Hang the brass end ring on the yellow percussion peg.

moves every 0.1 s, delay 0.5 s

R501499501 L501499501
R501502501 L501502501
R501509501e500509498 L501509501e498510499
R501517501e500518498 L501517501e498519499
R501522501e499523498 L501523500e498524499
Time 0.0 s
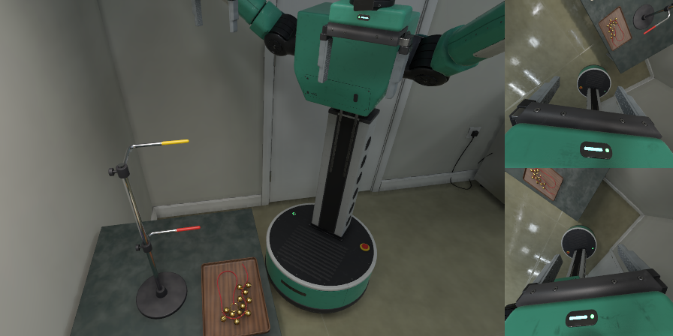C537 R477558470500600500418499558110e451518559 L545561380500600500418500558110e636522393

R501524500e498523498 L501524500e499523498
R501522501e499521498 L501522501e499522499
R501517501e501519498 L501517502e498520500
R502509501e502515498 L501509502e497515501
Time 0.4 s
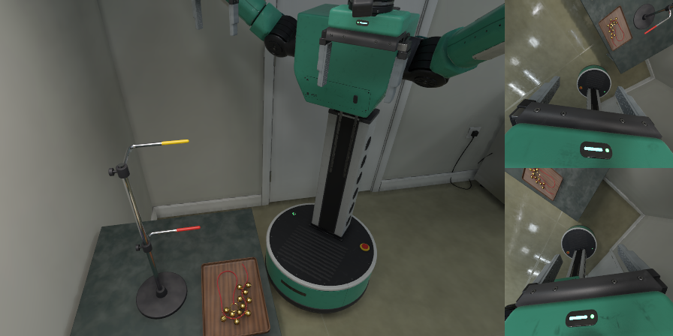C537 R477563470500600500418500558110e451522559 L545565380500600500418500558110e636526393

R502502501
L502499501
hold
hold
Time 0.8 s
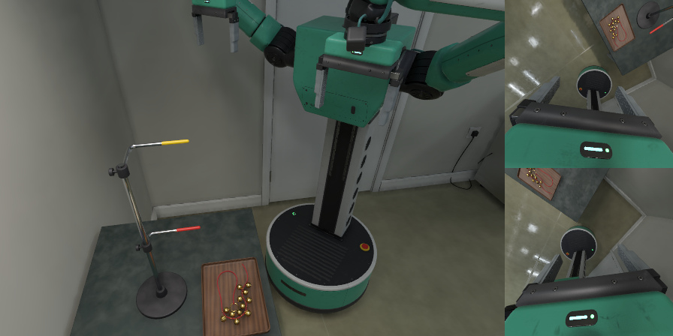C537 R477573470500600500418500558110e451531559 L545575380500600500418500558110e636535393

hold
L496506499
L491514498500499500500
L484525496500497500500
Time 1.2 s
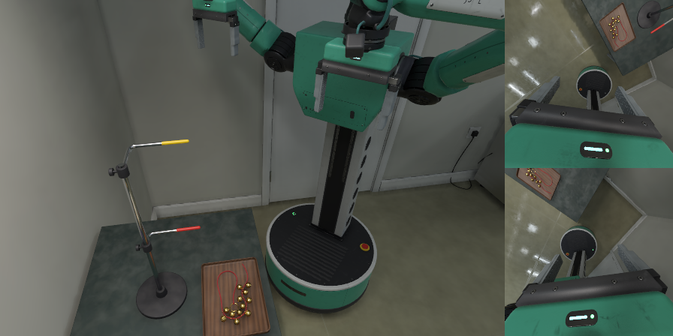C537 R477573470500600500418500558110e451533559 L545576380500600500418500558110e636537393

L479534494500495500500
L476540493500493500500e476511493
L474542493500492501500e474511494
R501499502 L474542493499491501500
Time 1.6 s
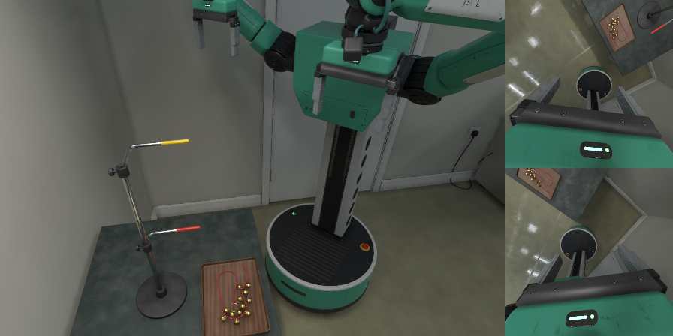C537 R477573470500600500418500558110e451533559 L543579379500600500418500557110e634538392

L475543493499491500494
L475544493500491500500
L475544493500491501478e470519495
L476544492500491501500e470518497
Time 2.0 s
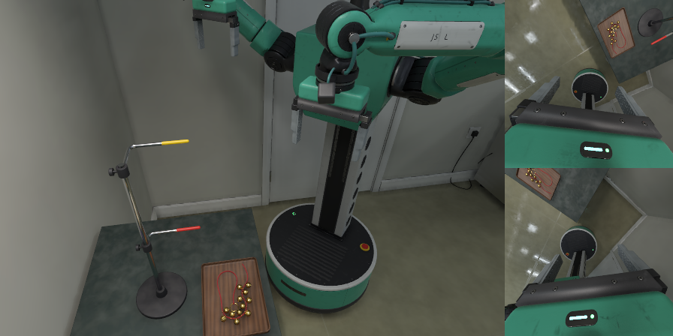C537 R477573470500600500418500558110e451533558 L532595376500600501413500549110e625542389

L476543493499491501482
L476545494499491500500
L477545494500491500482
L478545493500491501500e470527500
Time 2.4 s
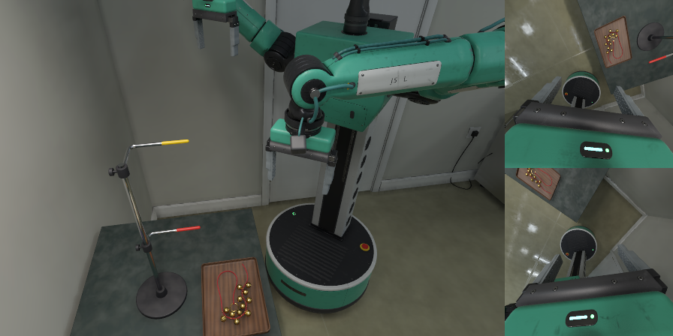C537 R477573470500600500418500558110e451533559 L521615372500600501407500537087e612550386

L479545493499491501482
L479545494499491500500
L480547495500491500481
L481547494500491501500e471535506
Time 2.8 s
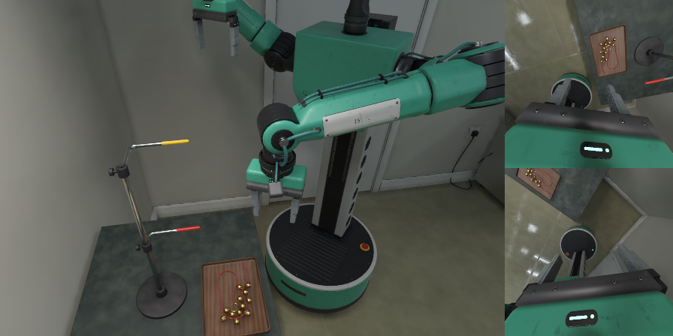C537 R477573470500600500418500558110e451533559 L510635369501600500403501523050e599561385

L483547494499491501494e472535508
L484547495499491501500e472539509
L485548496499491500500e472541513
L488546496499492500500e474540514
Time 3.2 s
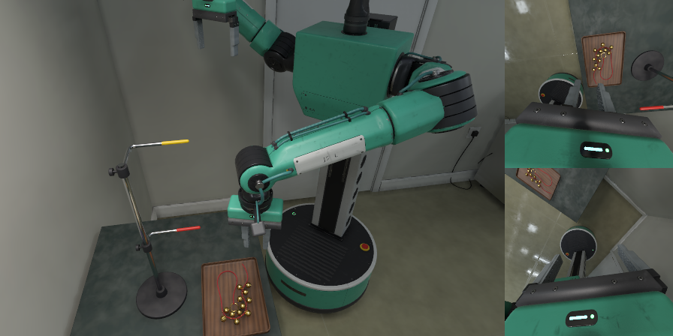C537 R477573470500600500418500558110e451533559 L500655366501600501400501510013e587574386

L490542497500494501500e478538515
L494530497500496501500e486532512
L498519499e490522509
L501509500
